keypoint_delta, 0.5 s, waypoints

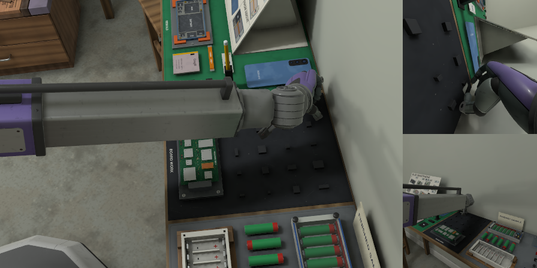R 172 899 725, 60 78 15, -20 -4 98, 12, tips 17 26 104, 17 70 106, 6 36 87, -9 31 78, -18 32 70. Base. Camera 908, -8 81 59, 99 10 0

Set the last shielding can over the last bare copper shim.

R499509500499500507503500491t500505498i502491496m500499496r500499496l502499497
